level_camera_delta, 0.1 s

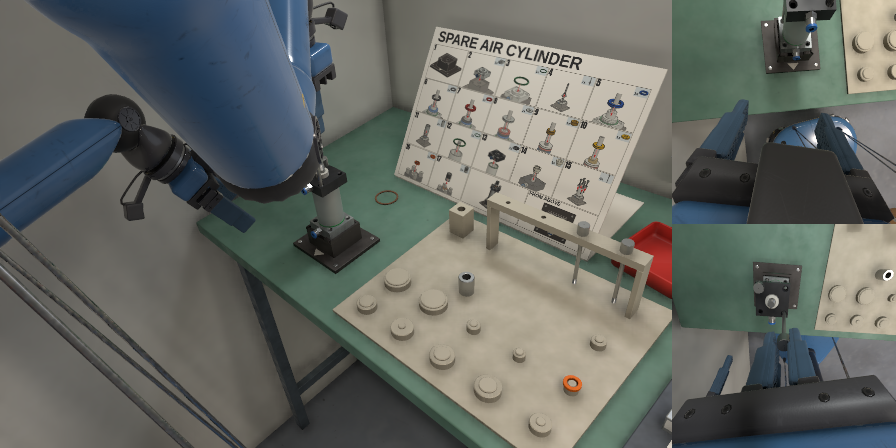R -98 371 715, 0 100 0, 83 0 -55, 14. L -237 476 679, 45 86 22, 45 0 -89, 80. Base. Camera 1431, -10 61 78, 99 15 0

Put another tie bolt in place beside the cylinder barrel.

R500504500500500500494 L500500500 B500500500
